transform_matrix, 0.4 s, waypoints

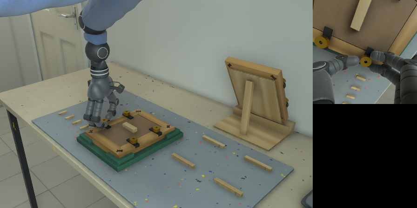R 680 -78 63, 0 0 -100, -93 -37 0, 22, tips 0 -23 159, 15 21 160, -15 22 160. Base. Camera 154 -921 614, 61 66 -44, 73 -68 -1
matrix: 0.365 -0.931 0.005 0.680 -0.931 -0.365 0.002 -0.078 0.000 -0.005 -1.000 0.063; gripper: 0.022; thumb: 0.000 -0.023 0.159; index: 0.015 0.021 0.160; middle: -0.015 0.022 0.160
base: 0.000 0.000 0.000

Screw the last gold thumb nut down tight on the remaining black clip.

matrix: 0.924 -0.382 0.005 0.678 -0.382 -0.924 0.002 -0.077 0.004 -0.004 -1.000 0.061; thumb: 0.000 -0.024 0.159
